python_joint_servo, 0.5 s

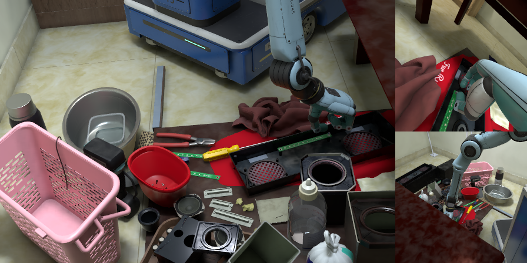R joints -66 94 15 56 -105 -38 25, 383 602 64, 0 -1 -100, -87 49 0, 5, tips 21 39 128, 21 72 129, 8 51 88, -12 48 78, -25 46 71. Camera 1321 1165 1002, -50 -58 -65, -70 71 -10
arm.servo_j([-1.152, 1.648, 0.261, 0.971, -1.826, -0.665, 0.441])
arm.gripper.move(0.005)
arm.move_thumb(0.021, 0.039, 0.128)
arm.move_index(0.021, 0.072, 0.129)
arm.move_middle(0.008, 0.051, 0.088)
arm.move_ring(-0.012, 0.048, 0.078)
arm.move_little(-0.025, 0.046, 0.071)

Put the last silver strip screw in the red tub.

arm.servo_j([-1.151, 1.683, 0.252, 0.939, -1.826, -0.669, 0.441])
arm.gripper.move(0.004)
arm.move_thumb(0.021, 0.040, 0.128)
arm.move_index(0.022, 0.072, 0.129)
arm.move_middle(0.008, 0.052, 0.088)
